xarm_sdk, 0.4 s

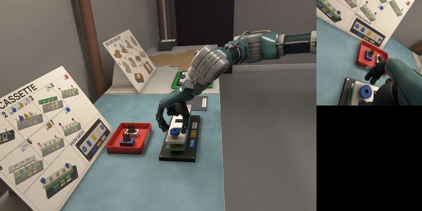R 615 -58 950, 0 0 -100, 94 -35 0, 41, tips 15 19 124, 24 75 125, 6 74 125, -10 40 66, -21 39 59. Base. Camera 542 588 1325, 16 -90 -42, -99 -13 -9
arm.set_servo_cartesian([614.6, -58.1, 950.5, -180.0, -0.1, 69.6])
arm.set_gripper_position(361)
arm.move_thumb(14.7, 18.8, 124.2)
arm.move_index(23.6, 74.5, 125.1)
arm.move_middle(5.9, 74.4, 125.3)
arm.move_ring(-9.6, 40.3, 66.1)
arm.move_little(-21.4, 39.0, 58.9)
base.move(0.0, 0.0, 0.0)

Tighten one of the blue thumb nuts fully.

arm.set_servo_cartesian([613.6, -74.5, 994.2, -179.9, -0.2, 77.9])
arm.set_gripper_position(378)
arm.move_thumb(14.7, 17.8, 124.2)
arm.move_index(23.6, 75.5, 125.1)
arm.move_middle(5.9, 75.4, 125.3)
arm.move_ring(-9.7, 40.2, 66.0)
arm.move_little(-21.2, 39.1, 58.8)
